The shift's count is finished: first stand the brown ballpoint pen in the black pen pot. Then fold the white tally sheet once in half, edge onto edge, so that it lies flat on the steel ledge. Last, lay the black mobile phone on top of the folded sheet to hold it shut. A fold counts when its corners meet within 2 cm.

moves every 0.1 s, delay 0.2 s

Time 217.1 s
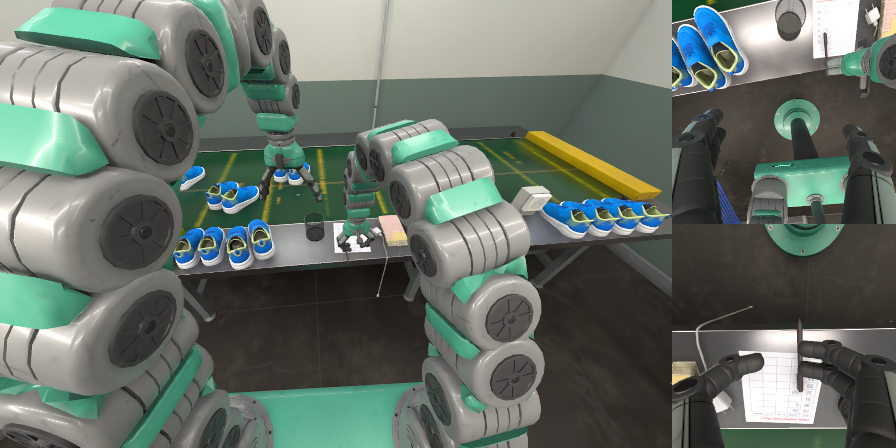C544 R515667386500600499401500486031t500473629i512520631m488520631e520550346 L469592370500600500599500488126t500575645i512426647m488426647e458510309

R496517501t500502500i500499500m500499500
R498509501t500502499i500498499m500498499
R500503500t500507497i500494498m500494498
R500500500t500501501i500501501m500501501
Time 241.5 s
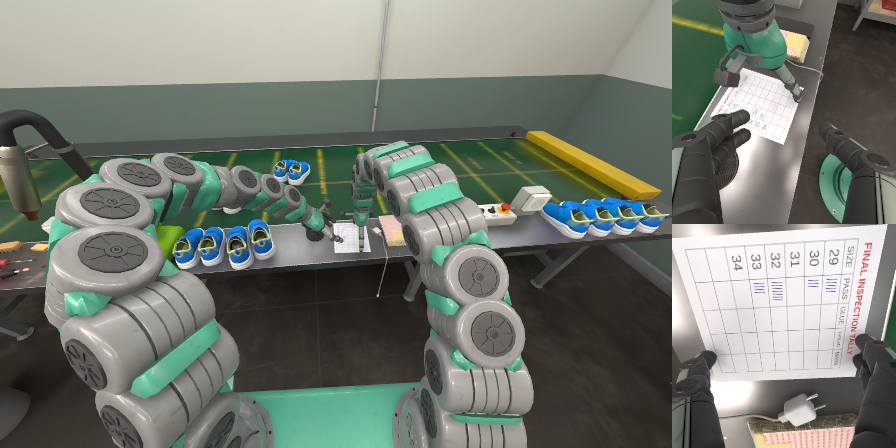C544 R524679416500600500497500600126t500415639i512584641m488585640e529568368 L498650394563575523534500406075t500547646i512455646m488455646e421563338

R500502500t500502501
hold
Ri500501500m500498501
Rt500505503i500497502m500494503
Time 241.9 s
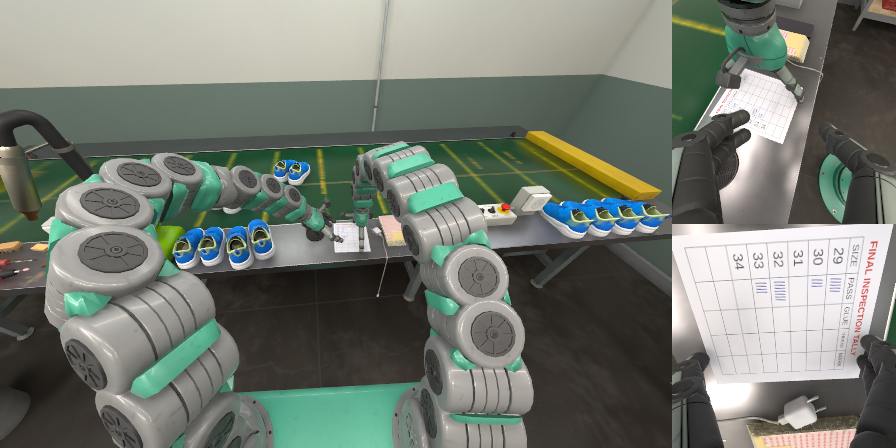C544 R524680416500600501497499600126t500412637i512586638m488587639e529568368 L498650394563575523534500406075t500547646i512455646m488455646e421563338

Rt500509504i500494503m500491504
Rt500510505i500493504m500490505
hold
Ri500496502m500494503
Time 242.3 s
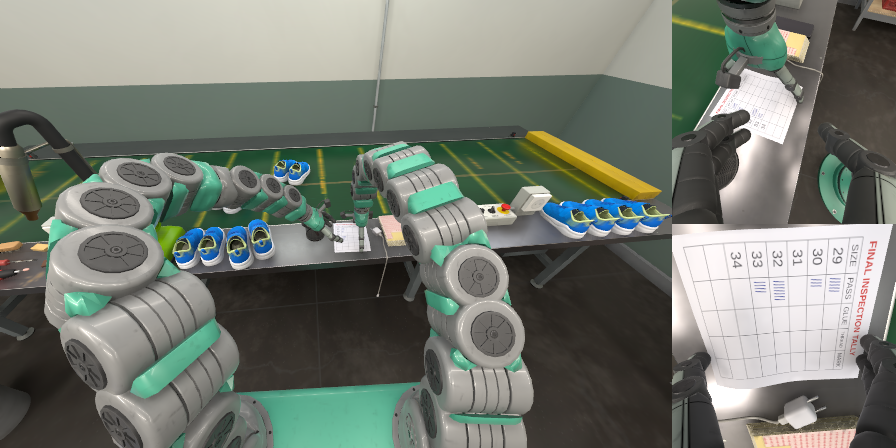C544 R524679416500600501497499600126t500413638i512585639m488585640e529568368 L498650394563575523534500406075t500547646i512455646m488455646e421562338

hold
Rm500495503
hold
hold
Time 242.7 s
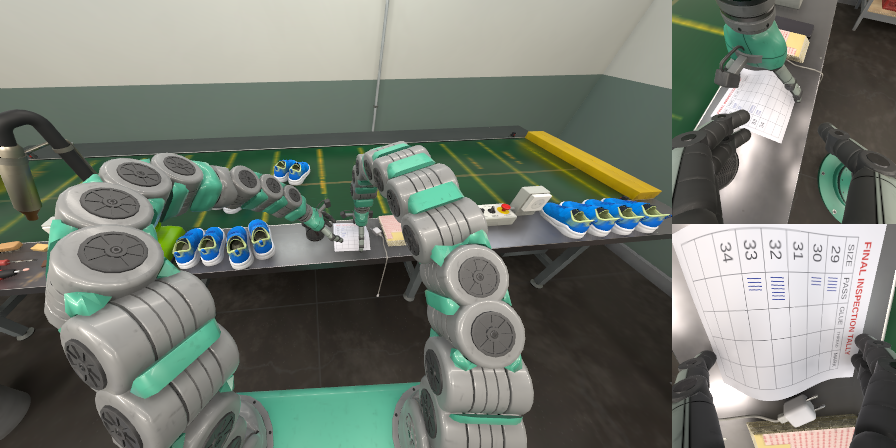C544 R524679416500600501497499600126t500417640i512582641m488582641e529568368 L498650394563575523534500406075t500547646i512455646m488455646e421563338

Rt500505503i500497502m500494503
hold
R500503499i500497502
R500502499t500506503i500496502m500493503
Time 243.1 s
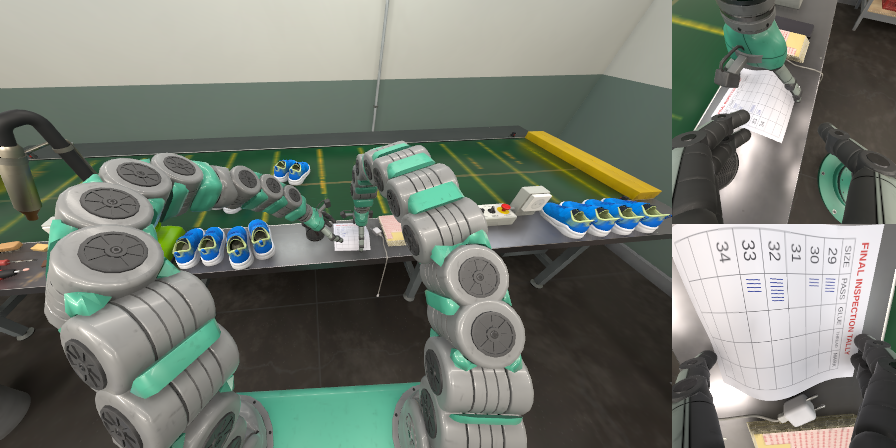C544 R524679416500600501497499600126t500418640i512581641m488582642e529568368 L498650394563575523534500406075t500547646i512455646m488455646e421563338

Rt500507503
Ri500496502m500493503
Rt500506503i500496502
hold
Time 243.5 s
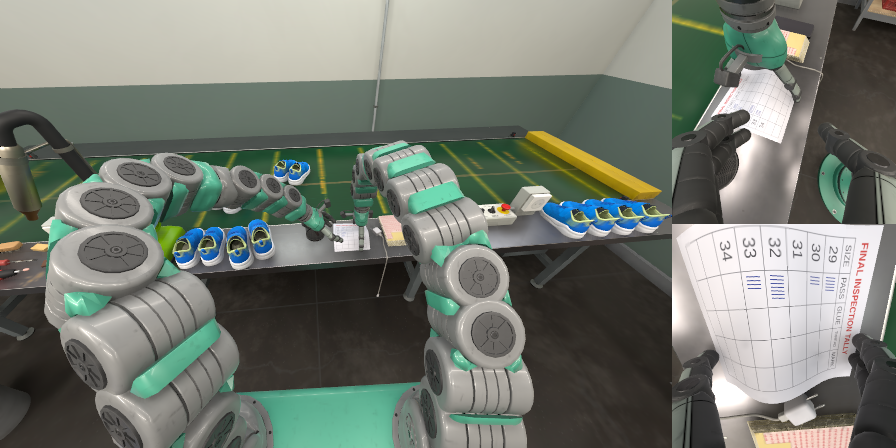C544 R524679416500600501497499600126t500420642i512580643m488579643e529567368 L498650394563575523534500406075t500547646i512455646m488455646e421563338

R501503500m500494503
Rt500506503i500496502m500494503
Rt500507503i500496502m500493503
Rt500507503i500495502m500493503
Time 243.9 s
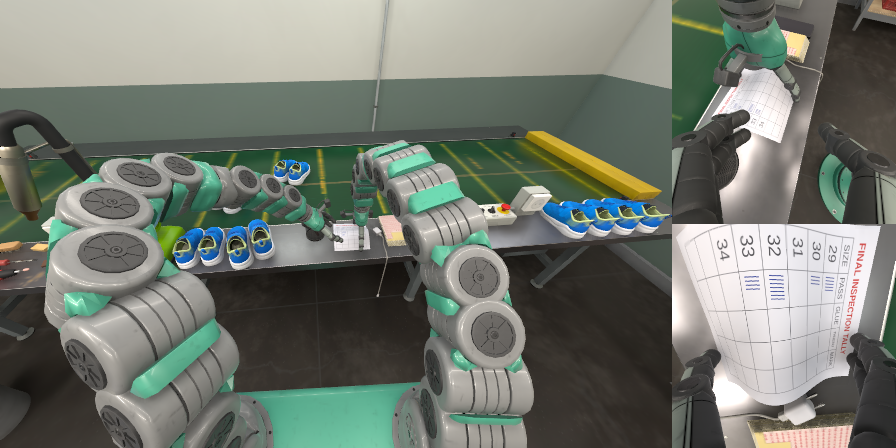C544 R524678416500600501497499600126t500421643i512578644m488578644e529567368 L498650394563575523534500406075t500547646i512455646m488455646e421563338

R500504499t500508503i500495502m500493503
R500504499t500510504i500493503m500490504
R500503499t500511505i500491504m500489504
Rt500512504i500490504m500487503
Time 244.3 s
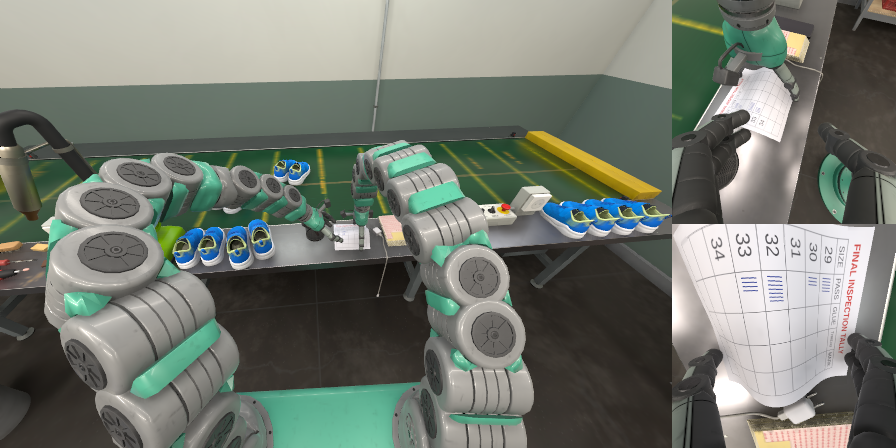C544 R524678416500600501497499600126t500423644i512576645m488576645e529567368 L498650394563575523534500406075t500547646i512455646m488455646e421563338

R500503500t500511504
hold
R500503499t500508502i500494501m500494501
R500503499i500495501
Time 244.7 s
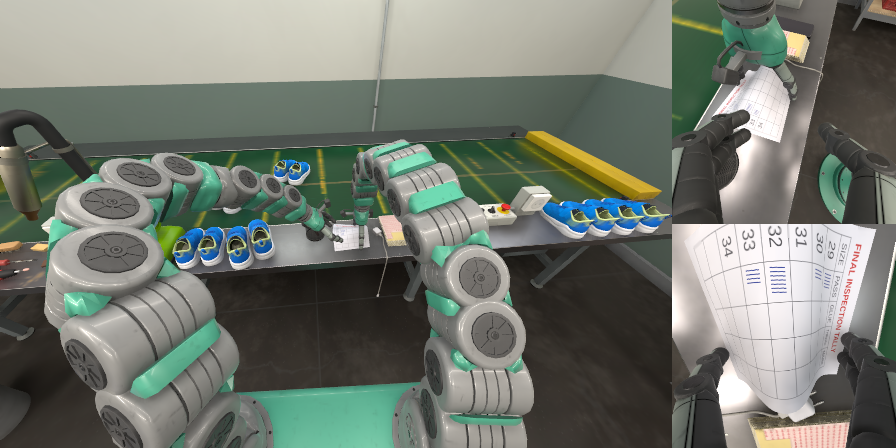C544 R524678416500600501497499600122t500430646i512570648m488567647e529567368 L498650394563575523534500406075t500547646i512455646m488455646e421562338

Rt500507501i500495501m500495501
Rt500507501i500496501
Rt500507501i500495501m500495501
Rt500507501
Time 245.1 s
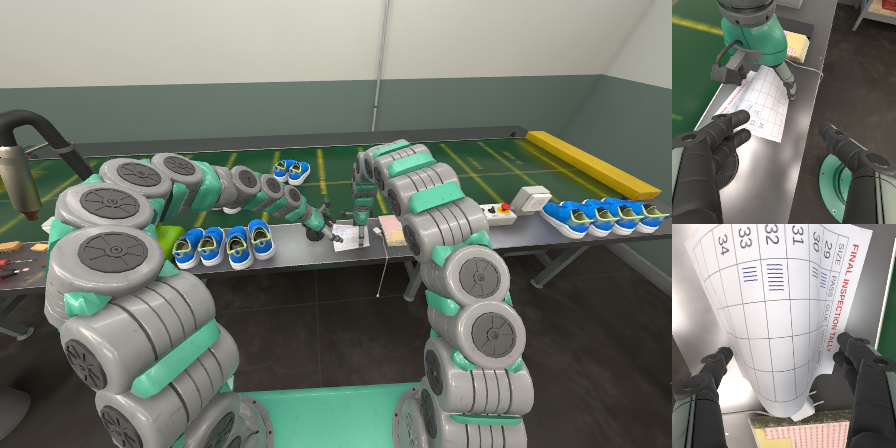C544 R524677416500600500497500600115t500433647i512566648m488564648e529567367 L498650394563575523534500406075t500547646i512455646m488455646e421562338

Rt500507501i500495501m500494501
Rt500507501
Rt500508501i500494501m500494501
R500503499t500508501m500494501
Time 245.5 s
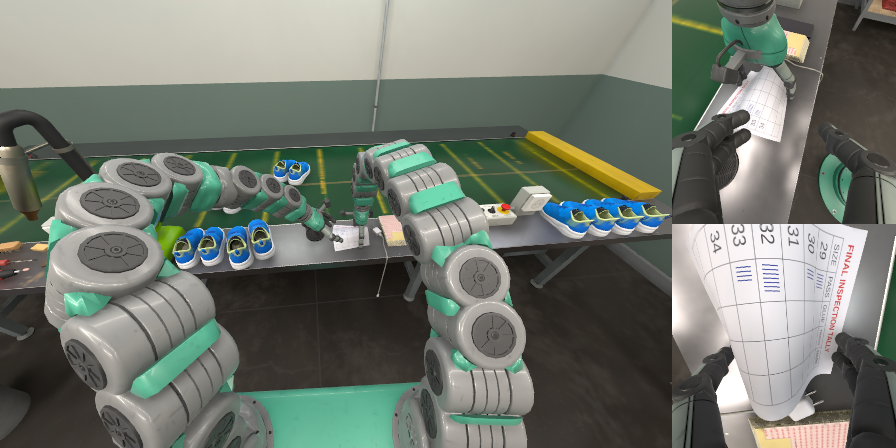C544 R524677416500600500497500600110t500436647i512564648m488562648e529567367 L498650394563575523534500406075t500547646i512455646m488455646e421562338

R500502498i500494500m500494500
R500502497500499500500t500507500i500494500m500494500
R500502497t500507500i500495500m500495500
R501502497500498499500t500507500i500495500m500495500
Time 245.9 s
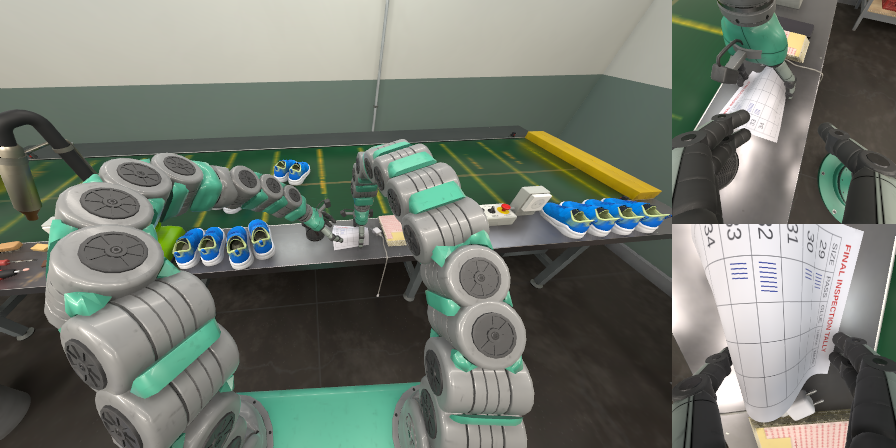C544 R524677416500600500497500600103t500440647i512561649m488559648e529566367 L498650394563575523534500406075t500547646i512455646m488455646e421563338

R500502496500498499500t500507500i500495500m500495500
R500502495500497500500t500506500i500495500m500494500
R500502495t500506500i500494500m500495500
R501502494500497500500t500506500i500494500m500494500
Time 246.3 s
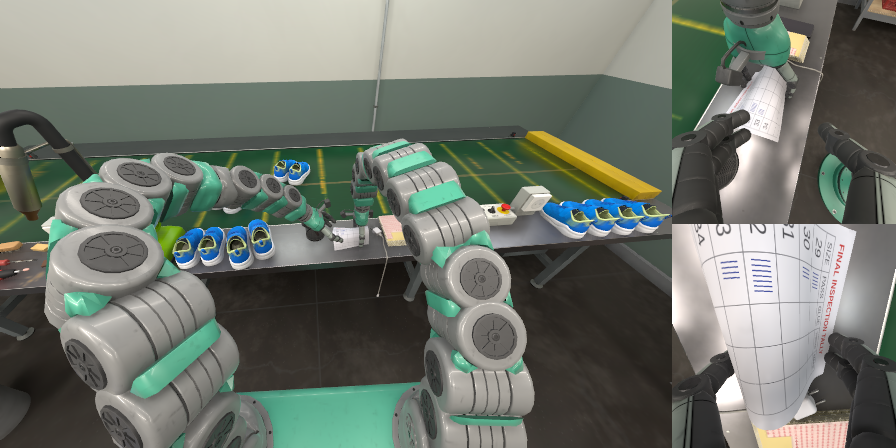C544 R524677415500600501494499600092t500445647i512556648m488553648e528566366 L498650394563575523534500406075t500547646i512455646m488455646e421563338

R501502494500497500500t500506499i500494499m500494499
R501501494500497500500t500505499i500494499m500494499
R501501494500497500500t500505499i500493499m500494499
R500501494500496500500t500506500i500493500m500493500
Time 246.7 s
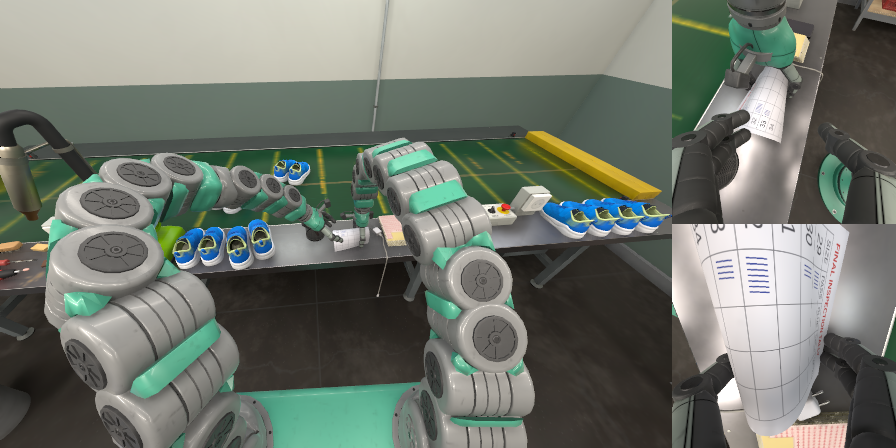C544 R524677413500600501491499600080t500453647i512551648m488548647e528565365 L498650394563575523534500406075t500547646i512455646m488455646e421563338

R500501494500496500500t500506500i500493500m500493500
R500501494500497499500t500508499i500490499m500490499
R501501494500497499500t500509498i500490499m500490499
R501501494500497500500t500509498i500490499m500490499
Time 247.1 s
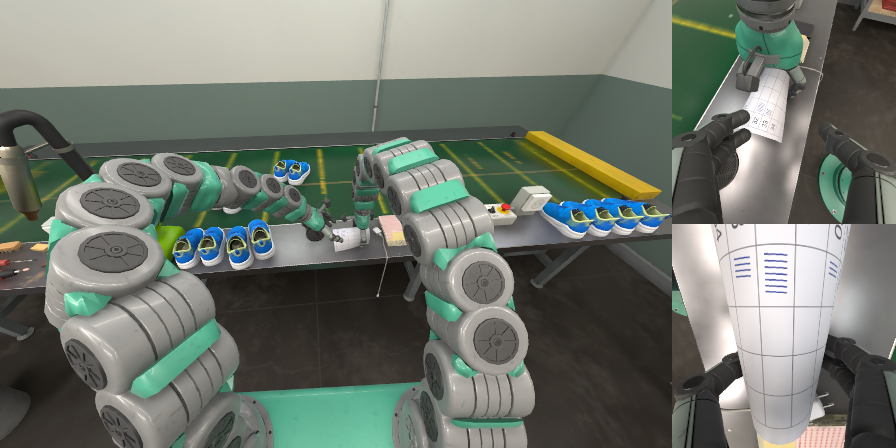C544 R524677410499600501486499599066t500459646i512544647m488541647e528564364 L498650394563575523534500406075t500547646i512455646m488455646e421563338

R500501494500497500500t500509499i500491500m500491500
R500501494500497500500t500508499i500492499m500492499
R500501494500497500500t500507499i500492499m500492499
R501502495t500507499i500492499m500493499
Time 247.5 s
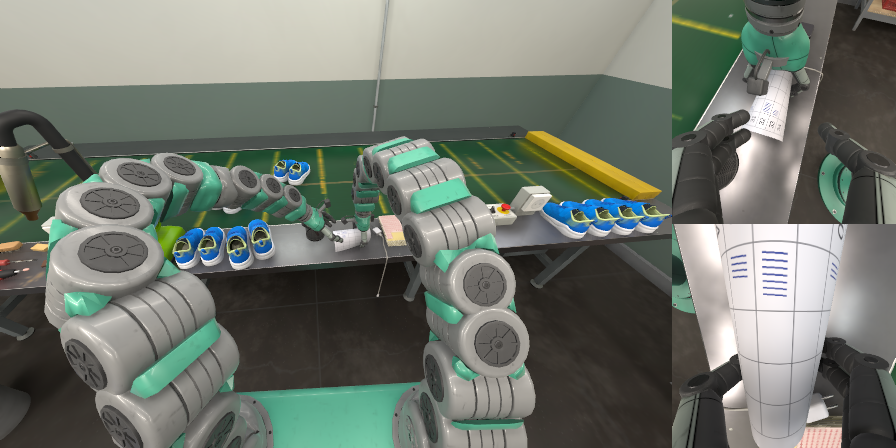C544 R524677408500600501482499598045t500470644i512533646m488530646e528563362 L498650394563575523534500406075t500547646i512455646m488455646e421563338

R500502496500498500500t500506500i500493500m500494500
R500502497499498500500t500505500i500494500m500495500
R500502498499498500500t500504500i500494500m500495500
R500502498t500504500i500494500m500495500
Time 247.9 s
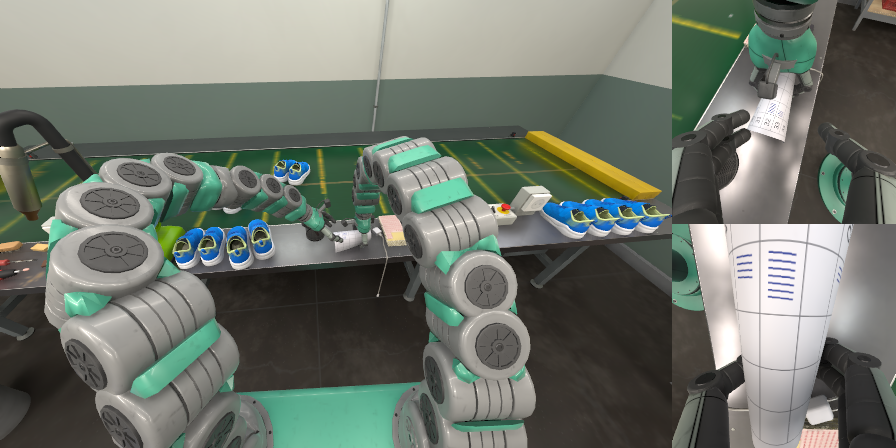C544 R524678406500600501479499598028t500478643i512525645m488522645e528562361 L498650394563575523534500406075t500547646i512455646m488455646e421563338

R500501498500499500500t500504500m500495500
Rt500504500i500496500m500495500
Rt500502500m500497500
Rt500500501i500499501m500499501
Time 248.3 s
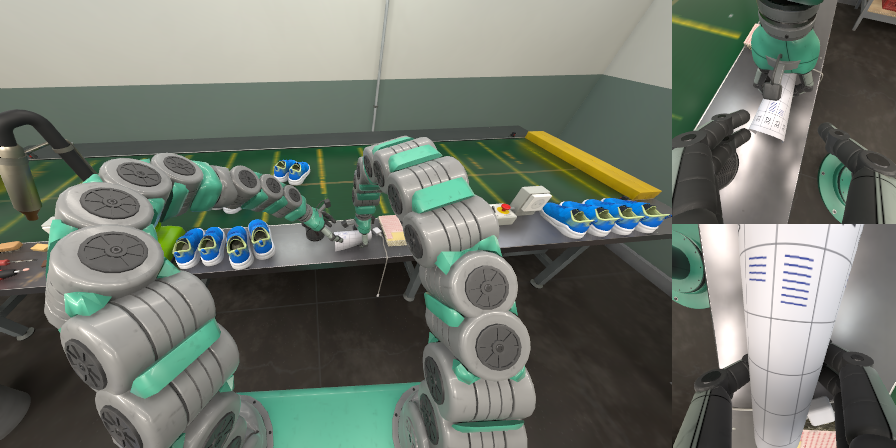C544 R524678404500600501477499597018t500483643i512519645m488517645e528562361 L498650394563575523534500406075t500547646i512455646m488455646e421563338

Rt500498501
Ri500501501m500501501
Ri500500501
Rt500498501i500501501 L500501501500501500500
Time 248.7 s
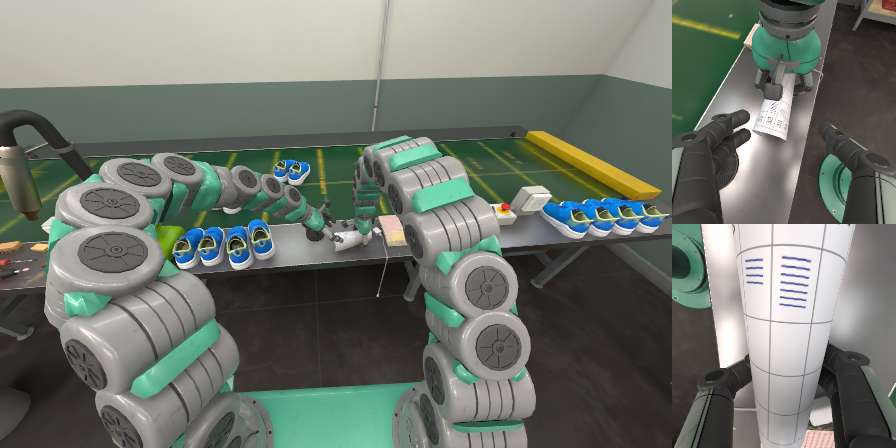C544 R524678404500600500476499597014t500485643i512517645m488514645e528562361 L498650394563575523534500406075t500547646i512455646m488455646e421562338

Rt500497501m500502501 L503504503500503500500
Ri500502501 L506508506500505500500
Rt500497501 L509513509500507500500
L511516513501508500500e517515519
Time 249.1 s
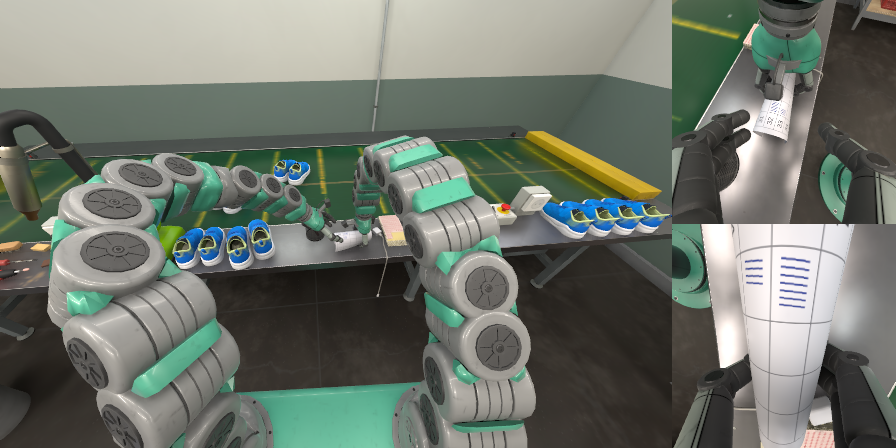C544 R524678404500600500476499597014t500484644i512517645m488514645e528562361 L498651394563575522533500405075t500547646i512455646m488455646e421564338

Rm500502501 L514519513500509500500e523514521
L514520513500509500500e525513522
L515519509500507500500e523512518
L514516506e519508513
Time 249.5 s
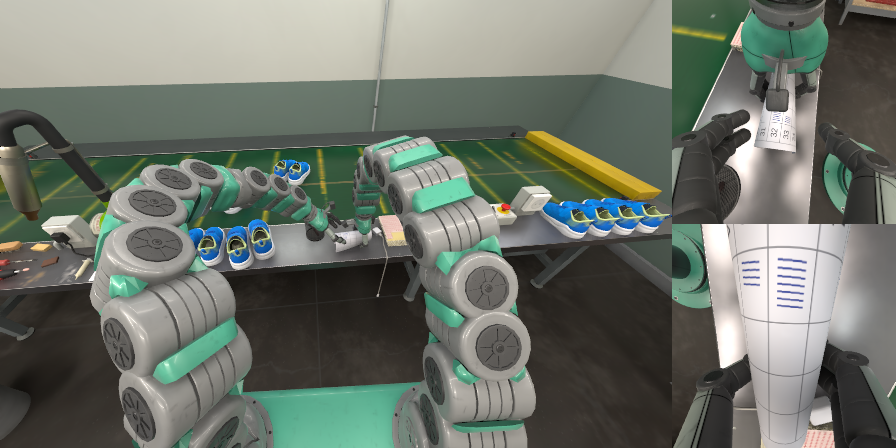C544 R524678404500600500476499597015t500483644i512517645m488514645e528562361 L503657399565574514522500402075t500547646i512455646m488455646e428570345

L513515503501501500500e516506510
Rt500498501 L510512502e511505507
L506506501
hold
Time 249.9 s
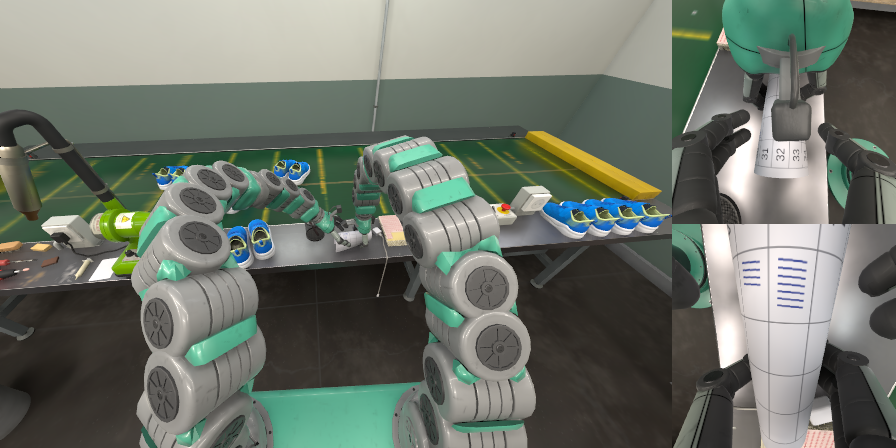C544 R524678404500600500476500597016t500483644i512517645m488514645e528562361 L509664401566574510515500401075t500547646i512455646m488455646e436574352

hold
hold
Lt500495500i500506500m500506500
Lt500489500i500511500m500511500
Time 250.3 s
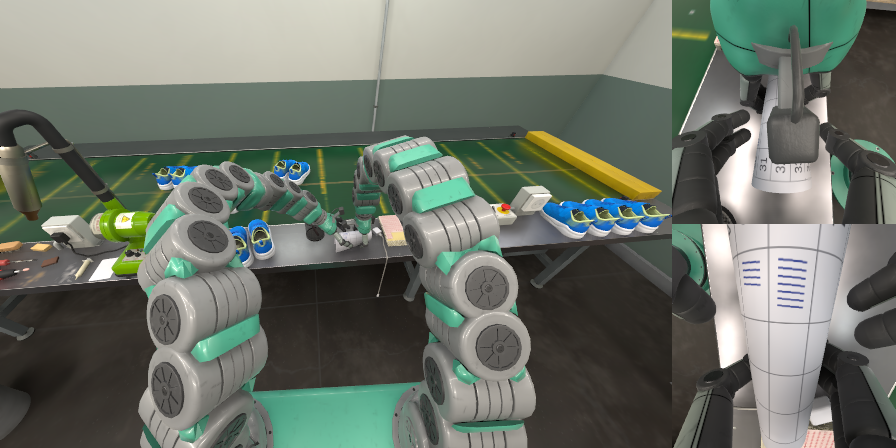C544 R524678404500600500476500597016t500483644i512517645m488514645e528562361 L510666402566574510515500401075t500547646i512455646m488455646e438575352

Lt500488500i500512500m500512500
Lt500489500i500512500m500512500
Lt500488500i500512500m500512500
Lt500488500i500512500m500512500
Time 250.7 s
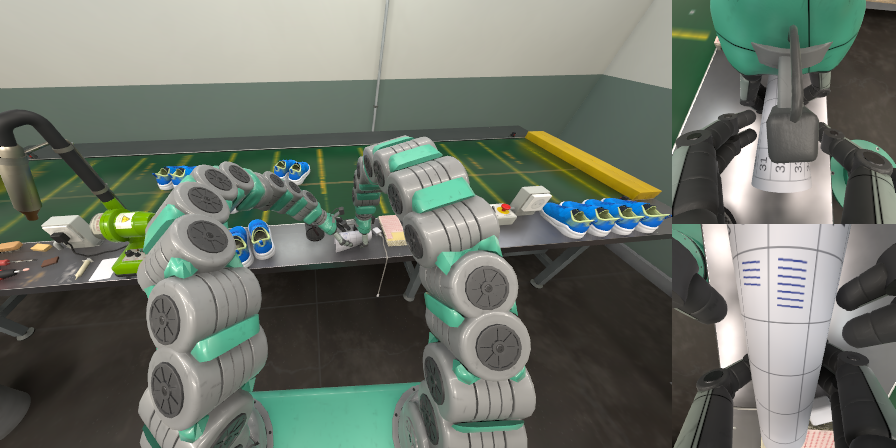C544 R524678404500600500476500597016t500483644i512517645m488514645e528562361 L510666402566574510515500401058t500538646i512463647m488463647e438575352

Lt500487500i500512500m500512500
Lt500487500i500512500m500512500
Lt500496500i500502500m500502500
Lt500496498i500503499m500503499
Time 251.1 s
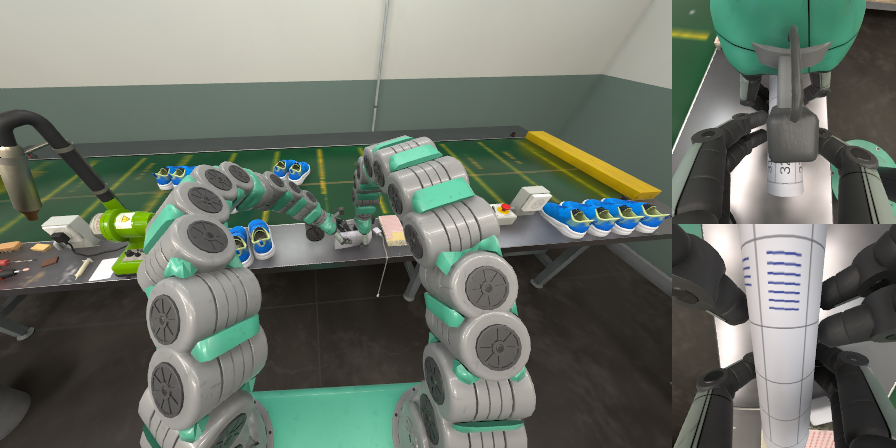C544 R524678404500600500476500597016t500483644i512517645m488514645e528562361 L510666402566574510515500401031t500525646i512477647m488477647e438575352

Lt500496498i500503499m500503499
hold
hold
hold
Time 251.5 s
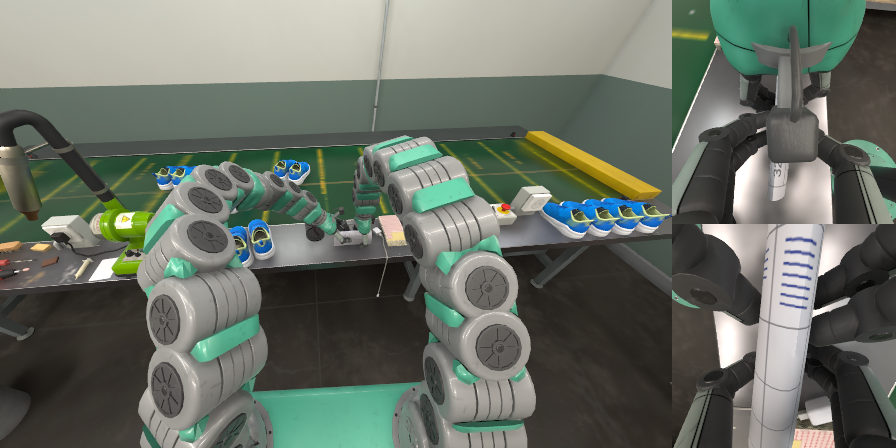C544 R524678404500600500476500597016t500483644i512517645m488514645e528562361 L510666402566574510515500401018t500517645i512482646m488482646e438575352

hold
Ri500502501
R499501501t500490503i500510503m500510503
R499500501t500473504i500528504m500529504
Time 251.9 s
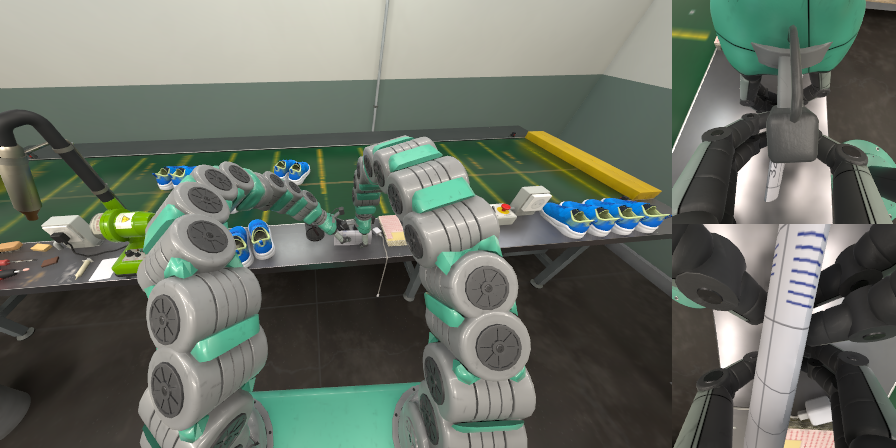C544 R524678404500600500476500597016t500483644i512517645m488514645e528562361 L510666402566574510515500401013t500515644i512485646m488485646e438575352

R501498501t500456502i500539502m500537503
R506494502t500460499i500536500m500542499
R514489505t500473496i500535495m500538495
R523484509t500490498i500517497m500521496
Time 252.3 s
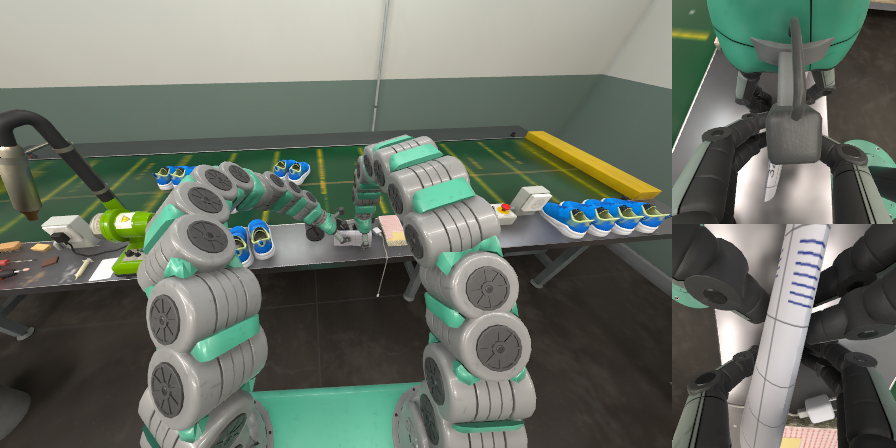C544 R524677404500600500476499597057t500460648i512536649m488533649e528561360 L510666402566574510515500401013t500515644i512485646m488485646e438575352

R531482513i500506499m500506499
R535481520501501500500m500498500 L500499500502500501500
R533482528503502500500t500501500m500496501 L500498501505500501500
R519484539506504501500i500498500 L500496503510500502500
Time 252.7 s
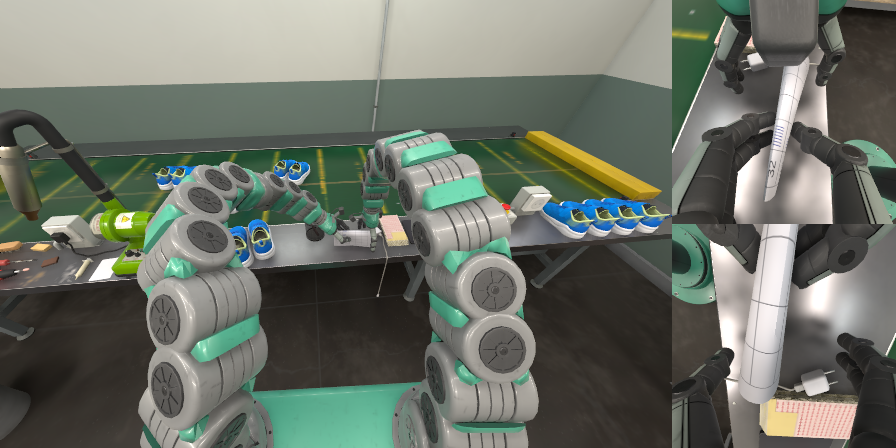C544 R533671407499600501476499597114t500435645i512566646m488567646e535558361 L510666402566574510515500401013t500515644i512485646m488485646e438575352

R502487546509506501500 L499496505514500502500
R485492543508505501500 L499499503517500502500
R474495537506504501500 L499504503519500503500
R467497528504502501500 L499506504519500503500
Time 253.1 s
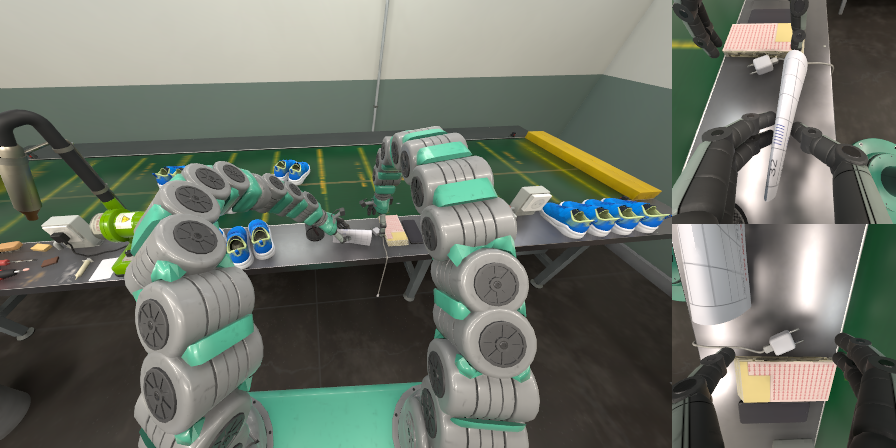C544 R541664422498600508482492598110t500436645i512563647m488563647e543558365 L510665403565574520515513402013t500515644i512485646m488485646e436573350

R465499521 L500507503519500503500
R470502513 L499508503519500503500
R479501508 L499508504520500503500
R490499504 L499507504519500503500
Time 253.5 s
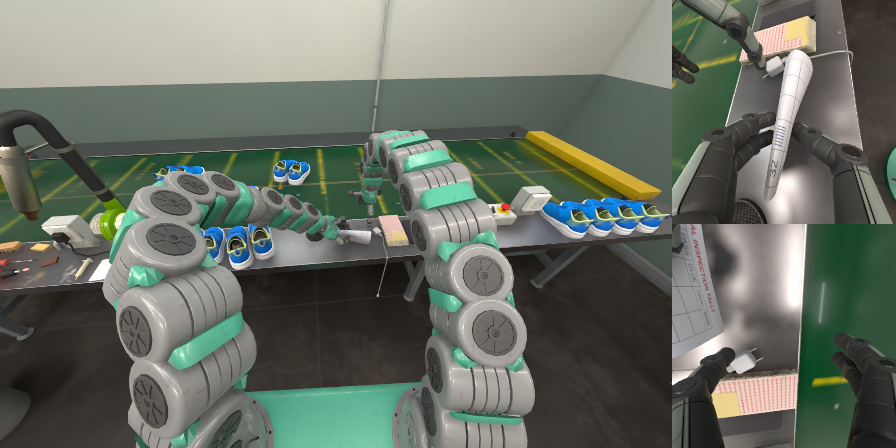C544 R530663435498599513485487598109t500436645i512563647m488563647e537563371 L510667405562569538514539409013t500515644i512485646m488485646e431578345

L499507503517500503500e491526495
L500508501514500502500e495521498
L501509498510500501500
L501509496506500500500
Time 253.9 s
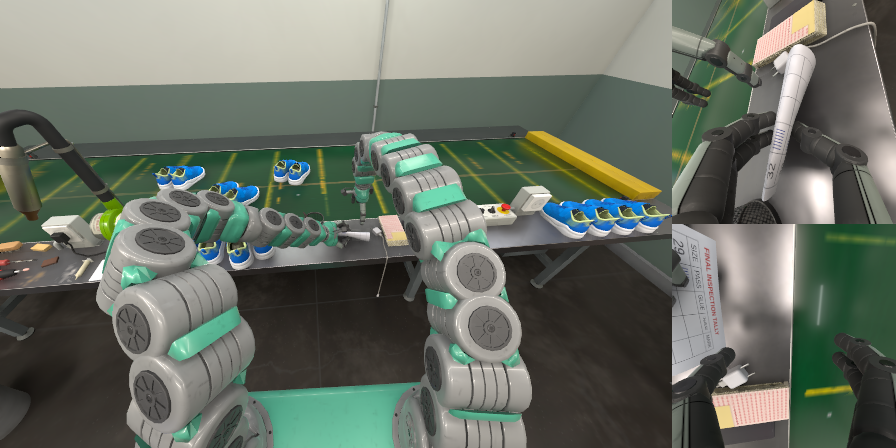C544 R524663437498599514485486598109t500436645i512563647m488563647e533565372 L509669407559559555511562422013t500515644i512485646m488485646e427588343

L501509494e500509501
L501507495
hold
hold
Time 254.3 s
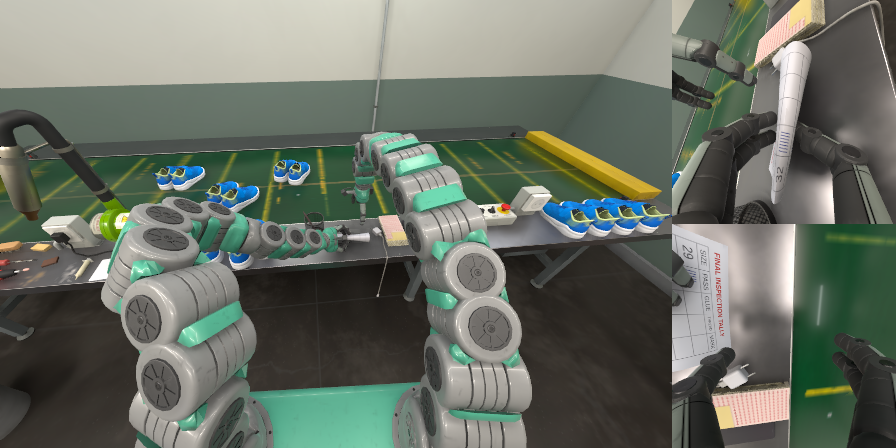C544 R524663437498599514485486598109t500436645i512563647m488563647e533565372 L510673406559553561511570429013t500515644i512485646m488485646e426594343

hold
R496503496
R491507491
R485511486
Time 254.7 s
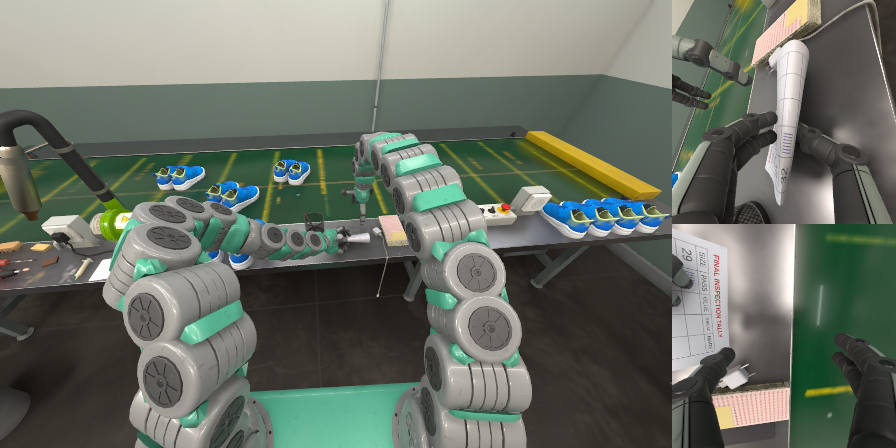C544 R524663437498599514485486598109t500436645i512563647m488563647e533565372 L510674405559553561511569429013t500515644i512485646m488485646e426594343

R482513485
R484514487
R489516489
R494515494
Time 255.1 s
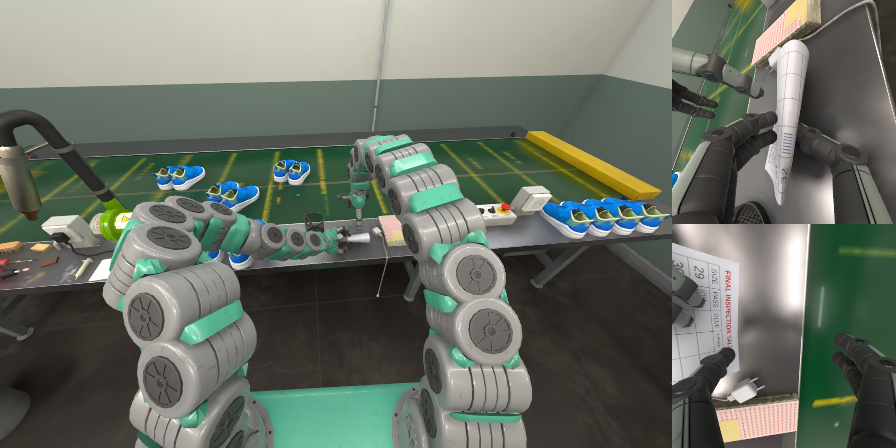C544 R519667433498599514485486598109t500436645i512563647m488563647e529565369 L510674405559553561511569429013t500515644i512485646m488485646e426594343

R496513499
R498512501
R500511501
R501506501
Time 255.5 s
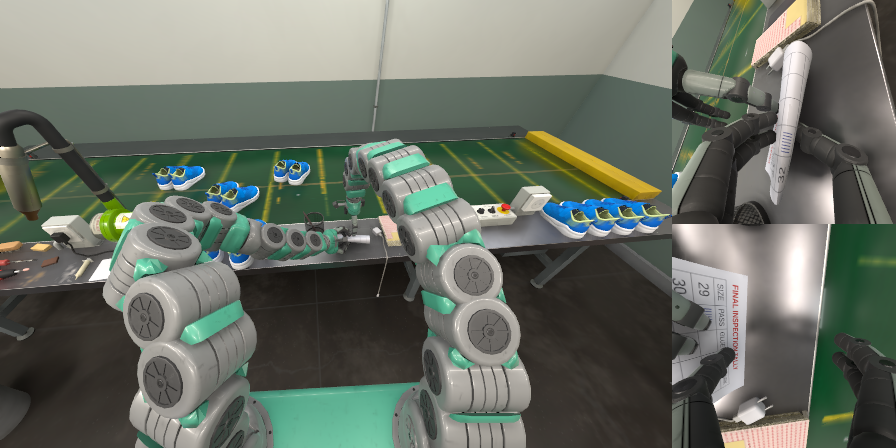C544 R516673429498599514485486598109t500436645i512563647m488563647e526567369 L510674405559553561511569429013t500515644i512485646m488485646e426594343

hold
R500502500
hold
hold
